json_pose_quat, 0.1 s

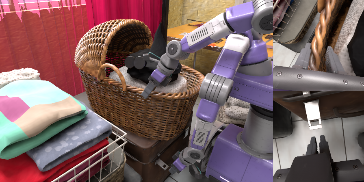R 311 -264 240, 2 -44 -90, -100 -3 0, 10. L 365 -398 646, 27 -43 -86, -94 -32 -13, 38. Camera 965 124 1081, -63 -62 -47, -70 72 -1
{"right": {"position": [0.311, -0.264, 0.240], "rotation": [0.154, 0.700, -0.678, 0.163], "gripper": 0.010}, "left": {"position": [0.365, -0.398, 0.646], "rotation": [0.095, 0.776, -0.574, 0.244], "gripper": 0.038}}

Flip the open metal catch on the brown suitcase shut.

{"right": {"position": [0.313, -0.274, 0.223], "rotation": [0.154, 0.700, -0.678, 0.162]}, "left": {"position": [0.365, -0.398, 0.639], "rotation": [0.097, 0.770, -0.583, 0.240], "gripper": 0.020}}
